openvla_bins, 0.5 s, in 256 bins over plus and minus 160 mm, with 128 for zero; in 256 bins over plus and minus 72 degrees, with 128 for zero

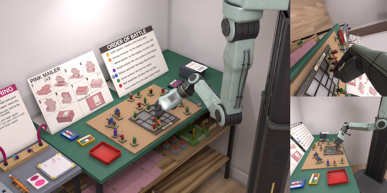R 70 91 2235, -45 47 76, -72 30 -62, 1, tips 20 42 148, 21 70 150, 8 54 76, -14 52 67. Base. Camera 1370, -1 -83 -55

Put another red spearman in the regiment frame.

128 131 130 128 128 128 0 128 128 128 128 128 128 128 128 128 128 128 128 128 128 128
